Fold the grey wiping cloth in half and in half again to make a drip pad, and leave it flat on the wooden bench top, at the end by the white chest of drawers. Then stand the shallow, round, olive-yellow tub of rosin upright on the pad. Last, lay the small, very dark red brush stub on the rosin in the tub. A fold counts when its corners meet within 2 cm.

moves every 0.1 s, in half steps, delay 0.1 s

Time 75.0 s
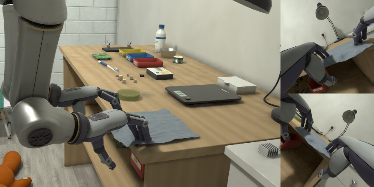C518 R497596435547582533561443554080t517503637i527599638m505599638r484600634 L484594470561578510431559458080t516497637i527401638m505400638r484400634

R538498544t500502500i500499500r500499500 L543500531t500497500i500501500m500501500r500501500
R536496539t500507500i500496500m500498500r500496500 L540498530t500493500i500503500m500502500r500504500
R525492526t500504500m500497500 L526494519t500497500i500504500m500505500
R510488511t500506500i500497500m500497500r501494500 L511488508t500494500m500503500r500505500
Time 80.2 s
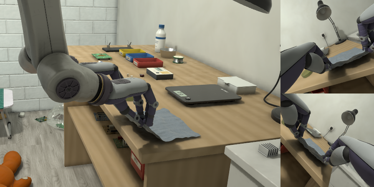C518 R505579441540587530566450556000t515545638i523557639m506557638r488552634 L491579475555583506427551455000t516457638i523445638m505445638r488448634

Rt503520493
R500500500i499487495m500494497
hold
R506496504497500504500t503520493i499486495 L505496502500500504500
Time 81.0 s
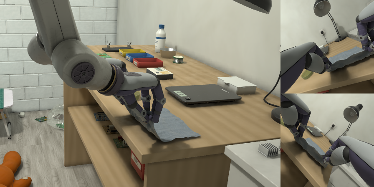C518 R510576443531592525571460558000t515545638i523557639m505557639r488552634 L495577477545589505423542452000t516457638i523445638m506445638r488448634

R546480518487504524500 L540482519489498527500
R545486521487502524500 L539488517487498524500
R545496521487504524500 L541496516488500521500
R547504520487504524500 L545502516488502521500
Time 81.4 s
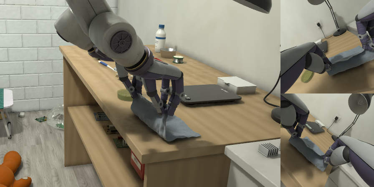C518 R519573447514598516578479559000t516546638i523557639m506557638r488552634 L503574481527596498418522448000t516457638i523445638m506445638r488448634

R548512522489502525500 L547510520486502522500
R547520520491500524500 L546518518487502519500
R545528516490500522500 L544526519487502519500
R540532515492500521500 L538528515489502518500
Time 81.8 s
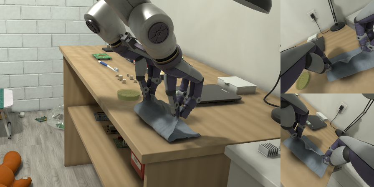C518 R528576451496600508580499560000t516546638i523557639m505557638r488552634 L513576484512599489415504447000t516457638i523445638m505445638r488448634

R533530513495498518500 L529528515491504518500
R527530510496496515500 L522528510490504516500
R520532510497498512500 L519530509492502515500
R517530508498498510500 L516528506494502511500
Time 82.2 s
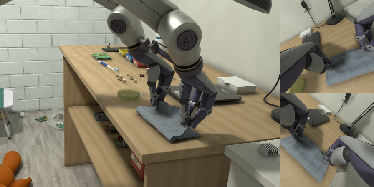C518 R534583454482598504579512561000t516546638i523557639m505557638r488552634 L518582487498598482415489449000t516457638i523445638m505445638r488448634

R516526506499498507500 L514524507497502508500
R511518504498500505500 L509516505498502505500
R505508502
hold
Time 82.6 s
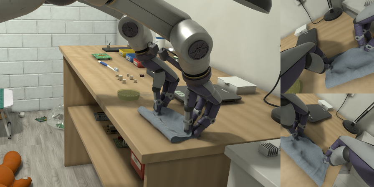C518 R537588455477597502577517561000t516546638i523557639m505557638r488552634 L521587488492598480415483451000t516457638i523445638m505445638r488448634

hold
hold
L505500502
L511500504
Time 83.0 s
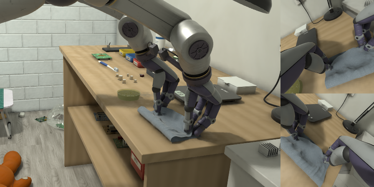C518 R537588455477597502578517561000t516546638i523557639m506557638r488552634 L521587488492598480415483451000t516457638i523445638m506445638r488448634

hold
hold
hold
L500500500
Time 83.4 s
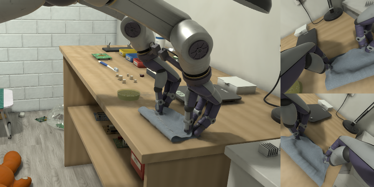C518 R537588455477597502578517561000t516546638i523557639m506557638r488552634 L522587489492598480415483451000t516457638i523445638m506445638r488448634

Rt503519492i499488495m500496497r500504500 L503500501t503480493i499510496m500503498r500496500
R504498503t502499498i501505500m500512500r499515502 L505498502499500498500t501499498i501490502m500493499r499485502
R507496506t501477500i502523501m500525501r497536502 L506498504t501521500i502475502m500476501r497464502
R507496506502500499500t502470500i503528500m500527500r497533499 L507496506t502524500i503470500m500471501r497467499
